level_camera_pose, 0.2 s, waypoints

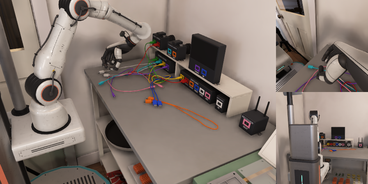R -173 575 1236, -33 87 -38, -70 4 71, 10, tips 24 44 155, 25 90 157, 9 62 105, -14 57 94, -30 55 85. Base. Camera 1504, 0 51 86, 100 1 0
R457644559467587462430504571010t500500500i500500500m500500500r500500500l500500500 B500500500

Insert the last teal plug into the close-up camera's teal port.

R454651556469587462423500564010i500499500
